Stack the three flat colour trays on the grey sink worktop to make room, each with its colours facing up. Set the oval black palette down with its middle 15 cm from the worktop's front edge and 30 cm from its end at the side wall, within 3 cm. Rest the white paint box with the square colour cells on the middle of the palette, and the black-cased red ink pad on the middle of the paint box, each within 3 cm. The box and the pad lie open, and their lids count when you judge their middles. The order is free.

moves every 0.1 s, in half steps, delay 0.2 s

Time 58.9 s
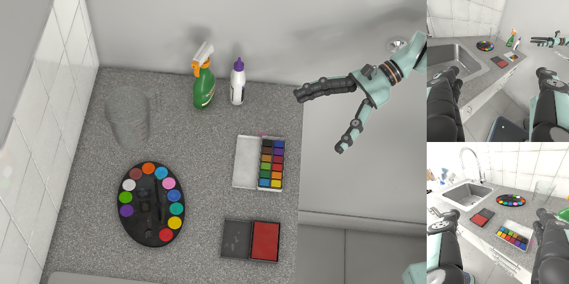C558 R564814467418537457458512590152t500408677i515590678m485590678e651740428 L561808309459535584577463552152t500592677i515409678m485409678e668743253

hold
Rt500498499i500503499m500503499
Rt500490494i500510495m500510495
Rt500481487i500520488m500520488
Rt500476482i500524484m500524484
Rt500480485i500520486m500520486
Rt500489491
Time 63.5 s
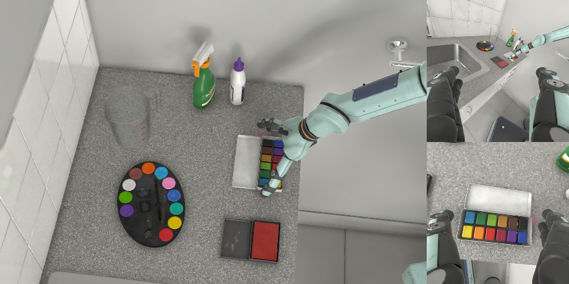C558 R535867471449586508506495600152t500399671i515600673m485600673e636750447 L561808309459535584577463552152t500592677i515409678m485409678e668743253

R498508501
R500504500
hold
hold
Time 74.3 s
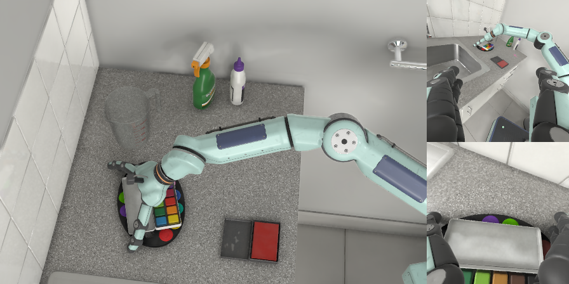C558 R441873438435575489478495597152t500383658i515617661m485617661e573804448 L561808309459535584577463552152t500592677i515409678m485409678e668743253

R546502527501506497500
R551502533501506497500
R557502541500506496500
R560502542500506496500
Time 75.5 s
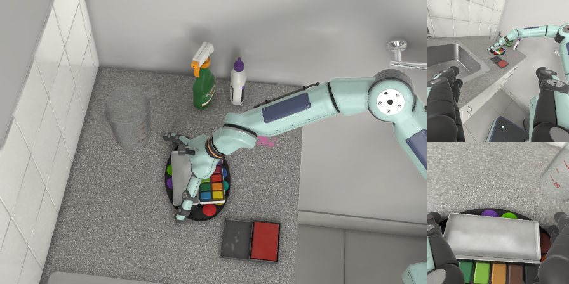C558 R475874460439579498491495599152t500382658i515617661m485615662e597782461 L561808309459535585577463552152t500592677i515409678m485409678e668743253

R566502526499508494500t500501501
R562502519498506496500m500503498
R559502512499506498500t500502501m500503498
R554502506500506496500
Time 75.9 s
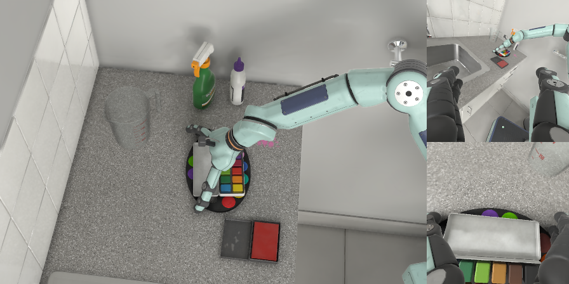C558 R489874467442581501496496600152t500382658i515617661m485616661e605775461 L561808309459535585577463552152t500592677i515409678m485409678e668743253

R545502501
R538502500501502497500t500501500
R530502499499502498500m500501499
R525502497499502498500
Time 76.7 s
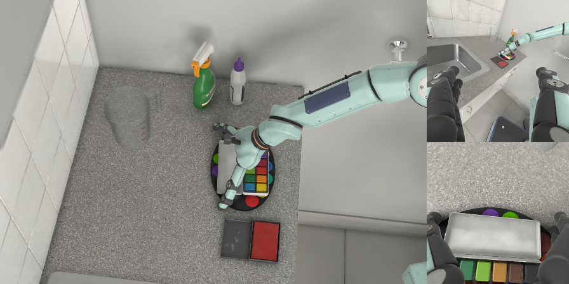C558 R504874468444583503501496600152t500383658i515617661m485617661e615766459 L561808309459535584577463552152t500592677i515409678m485409678e668743253

hold
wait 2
R497494499m500502499
R496486497
R495470498e511494499
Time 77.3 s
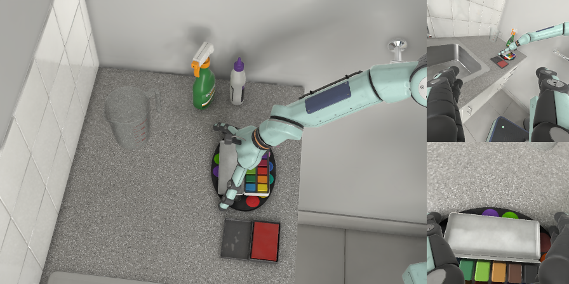C558 R504874468444583503500496600152t500383658i515617661m485616661e616765458 L561808309459535584577463552152t500592677i515409678m485409678e668743253

R495456498t500500499m500499500e517490499
R496450502e518486496
R496452500m500499501e514486493
R497464499t500499500e511490495
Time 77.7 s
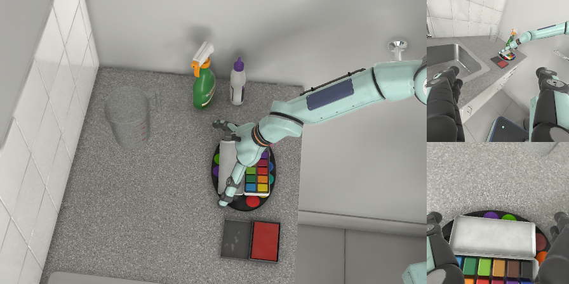C558 R504868468444583503501496600152t500383658i515617661m485618660e618764458 L561808309459535584577463552152t500592677i515409678m485409678e668743253

R497476499e507494497
Re504498498
hold
R500500500
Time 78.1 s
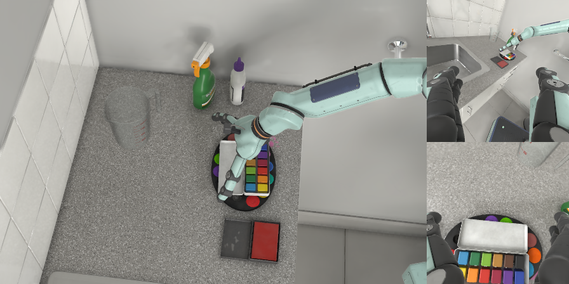C558 R503861468444583503501496600152t500382658i515617661m485617661e620762457 L561808309459535584577463552152t500592677i515409678m485409678e668743253

hold
hold
R503500492t500505504i500496502m500497501
R509496482t500508507i500492505m500493504
R517492465502502499500t500511509i500489507m500490506
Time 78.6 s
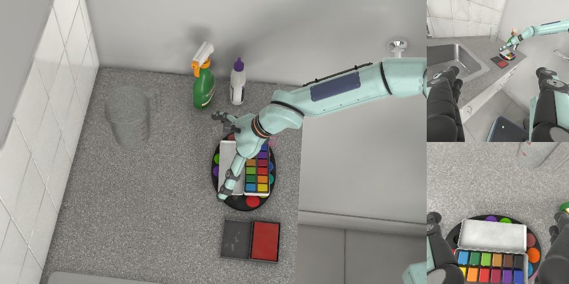C558 R503860468444583503501497600152t500382658i515617661m485617661e621762457 L561808309459535584577463552152t500592677i515409678m485409678e668743253

R523488451t500511509i500489508m500489507
R531484430501500497500t500512509i500489508m500490508
R538482418502502495500t500512508i500489508m500490508
R545484408t500512507i500489507m500489507
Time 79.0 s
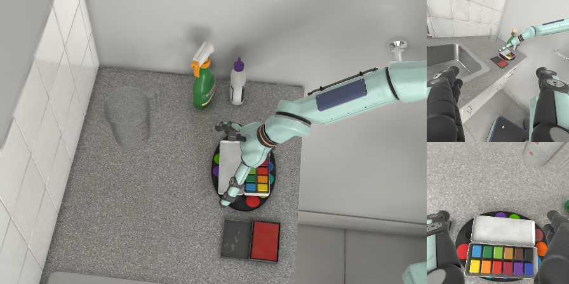C558 R507859459444583504502496600152t500394668i515605669m485606668e622758452 L561808309459535584577463552152t500592677i515409678m485409678e668743253

R547488403t500511505i500488506m500488507
R546494405501500497500t500510503i500488504m500488505
R543498409502502495500t500507501i500488502m500488503
R538504418i500490501m500488501
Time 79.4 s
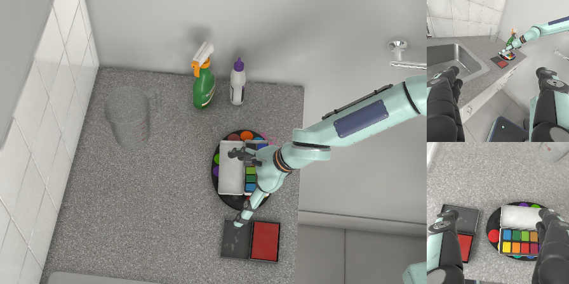C558 R517856440446584506502495600152t500408676i515592677m485594676e628750442 L561808308459535584577463552152t500592677i515409678m485409678e668743253

R535506424i500491500m500490500
R532506436501500497500t500503500i500496500m500491500
R525506446t500506500i500496500m500496500
R521506457501500497500t500509500i500496500m500496500
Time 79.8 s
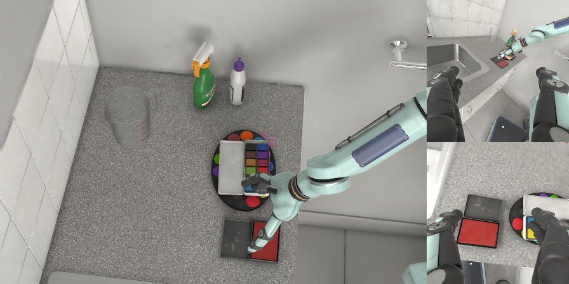C558 R525856423448585507503493600143t500414677i515579678m485579678e631746437 L561808309459535584577463552152t500592677i515409678m485409678e668743253

R515504466t500502501
R511504477499502498500t500512503i500488502m500488502
R507502486t500499500i500499500m500499500
Rt500502498
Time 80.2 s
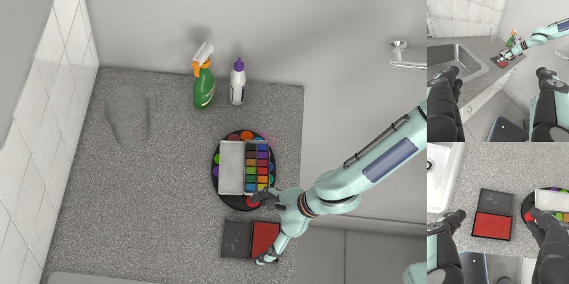C558 R529857415448585508503492600132t500420678i515574678m485574678e632746435 L561808309459535584577463552152t500592677i515409678m485409678e668743253

Rt500501499i500500499m500500499
R500500500t500515501i500489501m500489501
Rt500501500i500501500m500501500
Ri500505499m500505499
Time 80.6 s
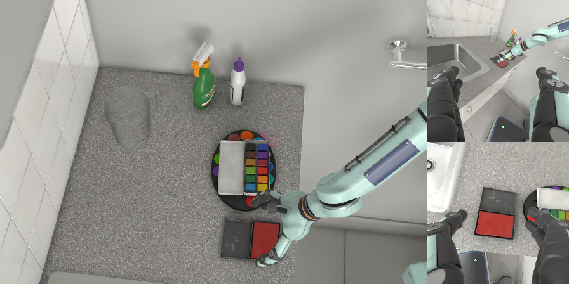C558 R530857413449586508504493600124t500425677i515571679m485571679e632745435 L561808309459535584577463552152t500592677i515409678m485409678e668743253

Rm500508499
Rt500496499i500504499
hold
hold
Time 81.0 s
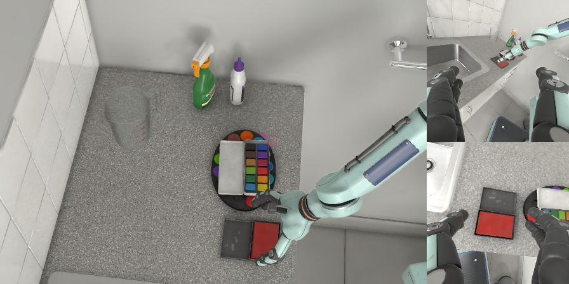C558 R529857413449586508504493600125t500425677i515573678m485573678e632746435 L561808309459535584577463552152t500592677i515409678m485409678e668743253

R498508501
R496516500500498500500
R494528501e476512514
R494536501
R495538503
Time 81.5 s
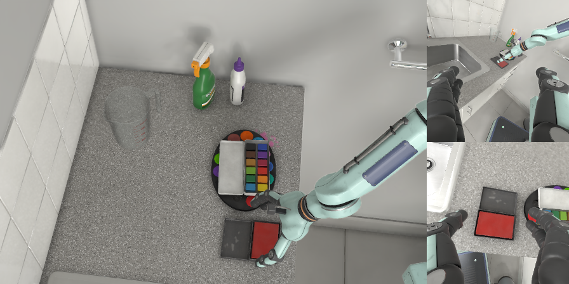C558 R529859413449586508503493600127t500424677i515574678m485574678e630746435 L561808309459535584577463552152t500592677i515409678m485409678e668743253

R494534501
R494526501
R496520500
R496512502
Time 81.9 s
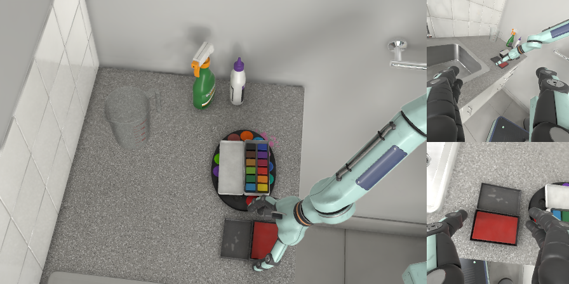C558 R528866414449586508503493600127t500424677i515574678m485574678e624749438 L561808309459535584576463552152t500592677i515409678m485409678e668743253

R498508501
hold
hold
R498504501502500499500
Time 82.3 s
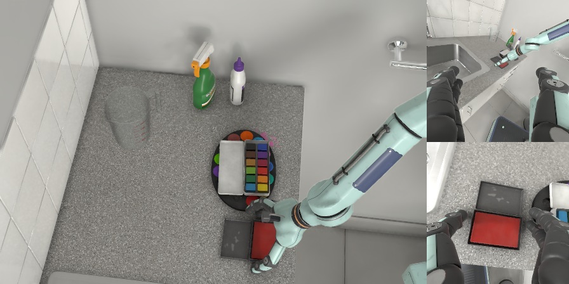C558 R527869414449586507503493600127t500424677i515574678m485574678e621750439 L561808309459535584577463552152t500592677i515409678m485409678e668743253

hold
hold
Rt500503500i500498500m500499500
Rt500506500i500495500m500496500
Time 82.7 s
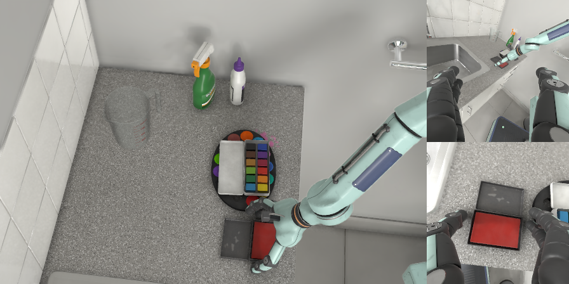C558 R527869414449586506503494600127t500424677i515574678m485574678e621750439 L561808309459535584577463552152t500592677i515409678m485409678e668743253

Rt500510500i500491500m500492500
Rt500512500i500489500m500489500
Rt500511500i500489500m500489500
Ri500489500m500501500
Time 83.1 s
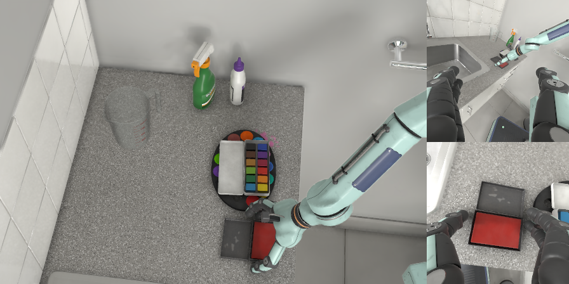C558 R527869413449586506502494600117t500428676i515568678m485569678e621750439 L561808308459535584576463552152t500592677i515409678m485409678e668743253

Rt500507501i500495500m500503500
Rt500496501i500499500m500499500
Rt500508501i500492500m500487500
Rt500524500i500480499m500474500
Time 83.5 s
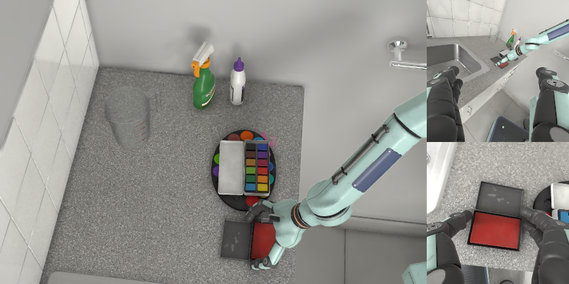C558 R527869413449586507503494600104t500435676i515557678m485567678e621751439 L561808308459535584576463552152t500592677i515409678m485409678e668743253

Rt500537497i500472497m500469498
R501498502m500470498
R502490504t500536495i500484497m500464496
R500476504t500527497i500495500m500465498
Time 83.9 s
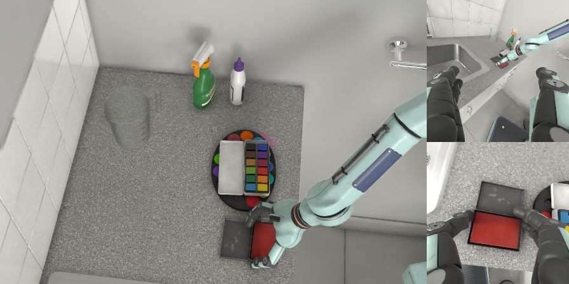C558 R527869413449586506503494600089t500439677i515536676m485565678e621751439 L561808308459535584577463552152t500592677i515409678m485409678e668743253

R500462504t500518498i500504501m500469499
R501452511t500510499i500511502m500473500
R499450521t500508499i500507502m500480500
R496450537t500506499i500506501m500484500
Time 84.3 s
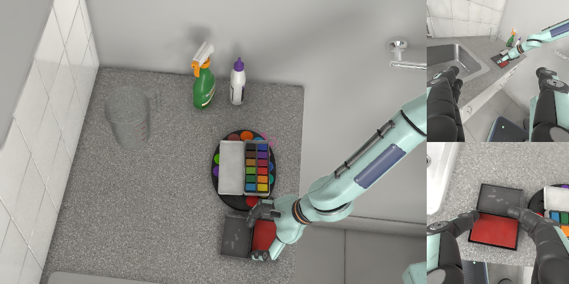C558 R527864415449586508503493600074t500448677i515530676m485559678e625749438 L561808309459535584577463552152t500592677i515409678m485409678e668743253

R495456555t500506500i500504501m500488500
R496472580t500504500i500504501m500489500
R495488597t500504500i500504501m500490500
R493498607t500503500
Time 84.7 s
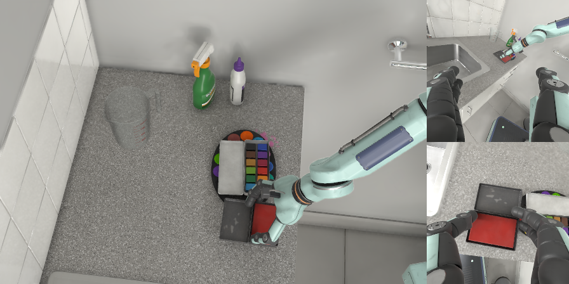C558 R526854424449586508503493600079t500445677i515538677m485556678e633746436 L561808308459535584577463552152t500592677i515409678m485409678e668743253

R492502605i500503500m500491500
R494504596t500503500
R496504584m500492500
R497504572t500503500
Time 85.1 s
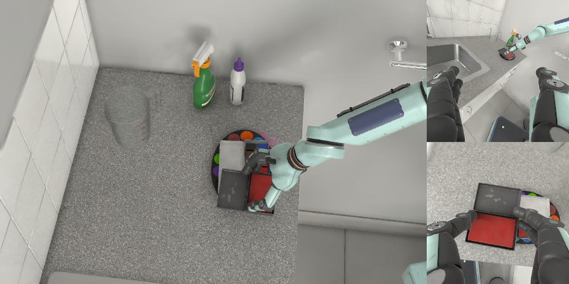C558 R525854446449586507503493600082t500444677i515541678m485555678e635746438 L561808309459535584577463552152t500592677i515409678m485409678e668743253

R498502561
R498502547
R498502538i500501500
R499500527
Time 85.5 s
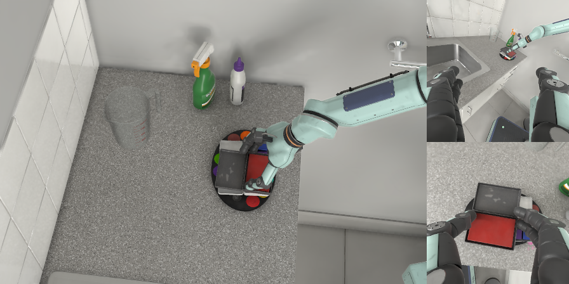C558 R524855460449586507503493600083t500443677i515542678m485554678e634748441 L561808309459535584577463552152t500592677i515409678m485409678e668743253

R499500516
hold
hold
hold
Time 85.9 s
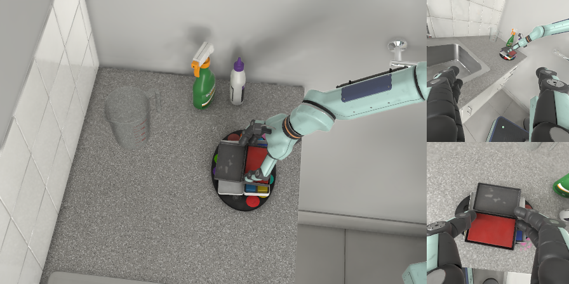C558 R523855465449586507503493600083t500443677i515543678m485554678e633749443 L561808309459535584577463552152t500592677i515409678m485409678e668743253

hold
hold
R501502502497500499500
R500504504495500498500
